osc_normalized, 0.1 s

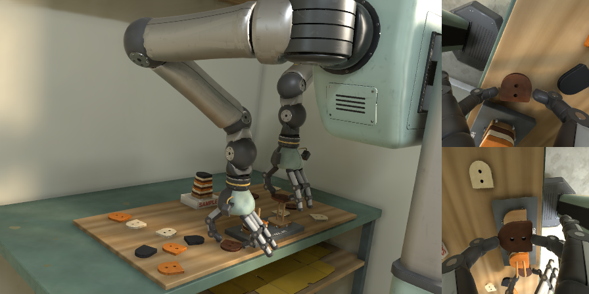R 348 -120 107, 0 0 -100, -100 1 0, 48, tips 0 -34 131, 23 79 145, 0 31 131, -23 79 145. L 330 93 22, 0 -1 -100, 92 40 0, 52, tips 0 36 132, 23 -102 130, 0 -34 133, -23 -103 129. Base. Camera -311 822 444, 69 -70 -18, -70 -71 10

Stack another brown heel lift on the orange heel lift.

[-0.002, -0.001, -0.017, 0.000, 0.000, 0.000, 0.49, 0.000, 0.000, 0.000, 0.000, 0.000, 0.000, 0.000, 0.000, 0.000, 0.000, 0.000, 0.000, 0.003, 0.005, -0.011, 0.000, 0.000, 0.000, 0.30, 0.000, -0.019, -0.006, 0.000, 0.000, 0.000, 0.000, 0.019, -0.006, 0.000, 0.000, 0.000, 0.000, 0.000, 0.000]
